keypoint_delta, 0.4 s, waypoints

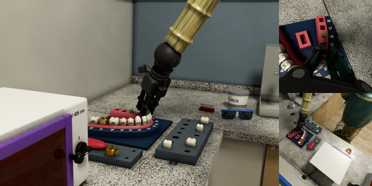R 29 302 1069, -27 86 42, 84 -1 54, 20. Base. Camera 380, 1 23 97, 100 -2 0

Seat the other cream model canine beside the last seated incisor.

R500508499518500511483501488 B500500500
